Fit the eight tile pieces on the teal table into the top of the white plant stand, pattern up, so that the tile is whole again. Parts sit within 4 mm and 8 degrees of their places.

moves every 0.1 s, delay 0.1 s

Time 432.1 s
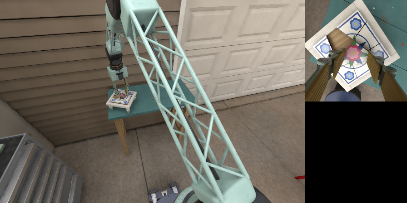C544 R438669449500600500584500555059e484508372

R500504500
R500504500
R500504500
hold
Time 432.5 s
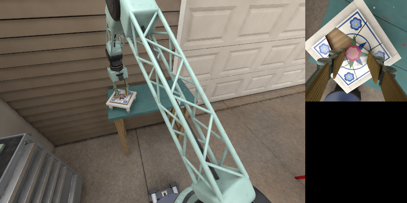C544 R438670449500600500584500555059e483508372

hold
R500500500500500500510
R500500500500500500505
hold
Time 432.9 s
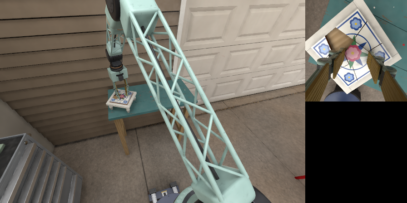C544 R438671449500600500584500555060e483509372

hold
hold
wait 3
R504494500
R511488501
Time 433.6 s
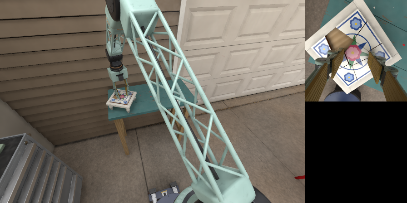C544 R438671449500600500584500555065e483509372

R528487503
R544491505500500500512
R556498506
R559501506
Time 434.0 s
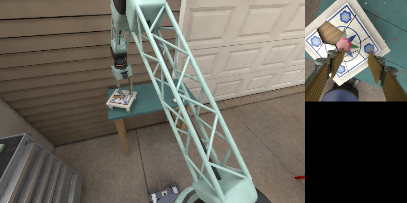C544 R449666450500600500584500555065e490503372

R560504506499499500500
R561505506
R561507506
R560507506
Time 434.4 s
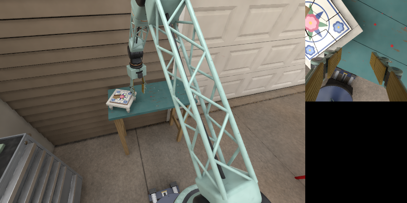C544 R474668453499600500583501555077e505500375

R560508506
R559508507
R559510506
R560510506
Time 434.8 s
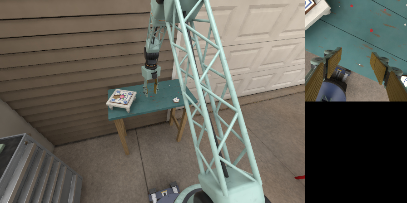C544 R500671456498600499583502556077e520499380

R560510506
R559511506
R559512506501499498500
R559513506
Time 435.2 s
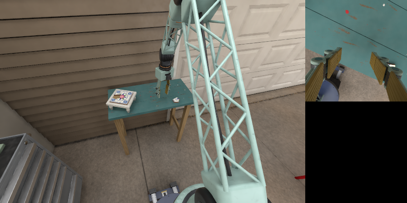C544 R525675459498600499583502556077e535501384

R554512505
R547511505
R534510504
R521508502
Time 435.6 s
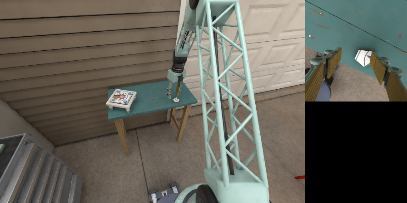C544 R548681462499600500583501556077e549504387

R509508501
R502507500
R499505501
R499502500
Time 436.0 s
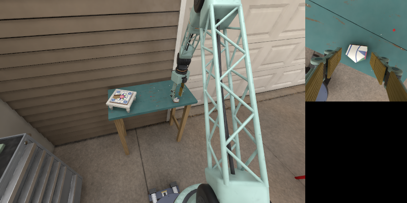C544 R553684462499600500583501556077e553507389

R500501500
hold
hold
hold
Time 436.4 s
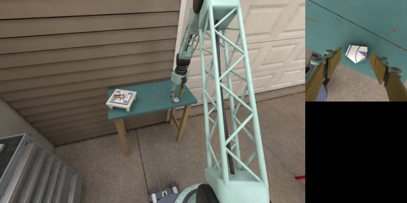C544 R553685463500600500583500556077e552507390

R500504500
R500509500
R500513500
R500514500
R500513500
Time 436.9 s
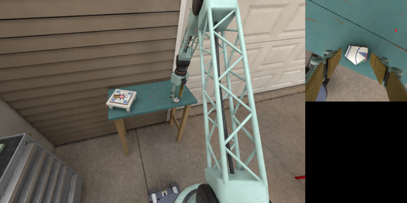C544 R553688462500600500583500556077e552509391

R501510500
R500504500
R500501500
hold
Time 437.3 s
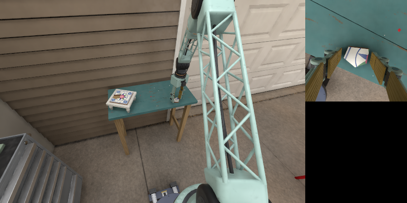C544 R553692462500600500583500556077e552512393

R500500500500500500475
hold
hold
hold
hold
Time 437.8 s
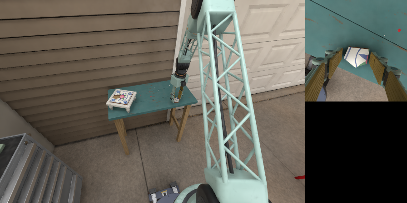C544 R553692463500600500583500556066e552512393

hold
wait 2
R497493499
R490485499
R474477498500501500500
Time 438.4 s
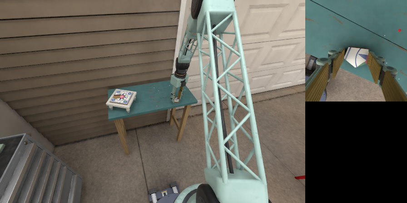C544 R553691462500600500583500556061e552511392

R458475496499503500500
R446475495499504500500
R441477495499505500500
R440480495499506500500
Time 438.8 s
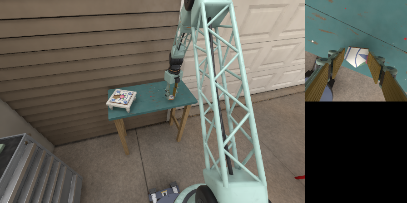C544 R537681461500600501585499553061e542504387

R439482496499507501500
R439483495499508502500
R438485495500508502500
R438485495500507501500
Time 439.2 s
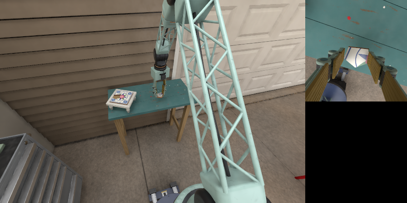C544 R511673458501600500590499544061e526500382

R438485495500507501500
R438487495499508501500
R438488495500508502500
R437489495500507502500
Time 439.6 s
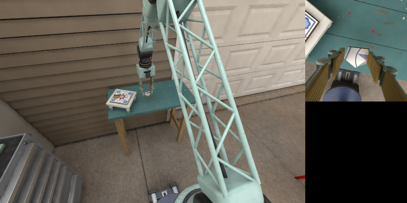C544 R485667456502600500594498533061e510499377

R437489495500507502500
R437491495500508501500
R437493495500508501500
R437495495500507502500
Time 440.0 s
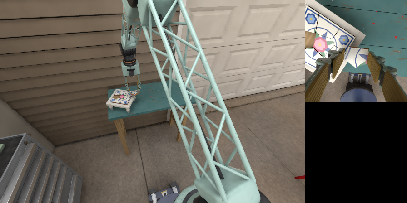C544 R458662453501600500597499522061e496501372

R438497495500507502500
R442502495500506502500
R449507496501505502500
R466512498501503502500
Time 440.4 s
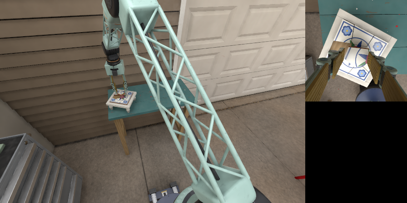C544 R432661450502600499599499512061e481507370

R482512499501502502500
R494512500
R499508500
R501505500
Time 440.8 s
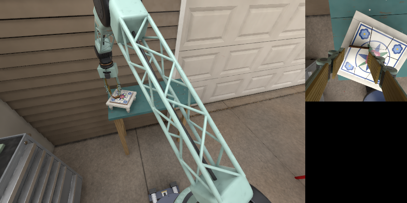C544 R422666449501600500600499508061e475512370

R501503500
hold
hold
hold
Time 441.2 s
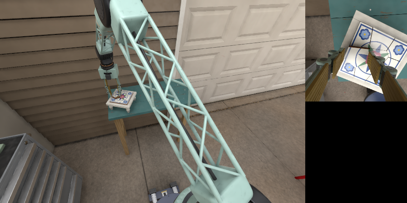C544 R423667449500600500600500508061e475512370

R501501500
hold
R501502500
R501503500
R500505500
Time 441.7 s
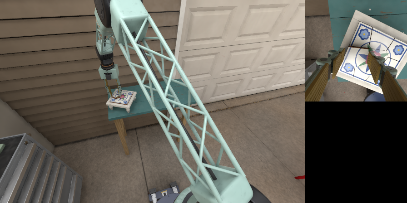C544 R423668449500600500600500508061e475513371

R500505500500501500500
R500504500
R500504500500500500500
R500503499
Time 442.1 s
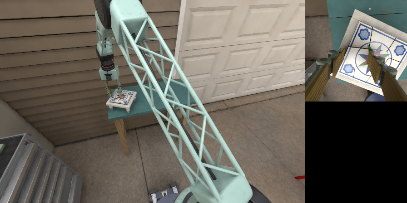C544 R423670449500600500600500507061e475514371

R500502500
hold
hold
R500500500500500500510
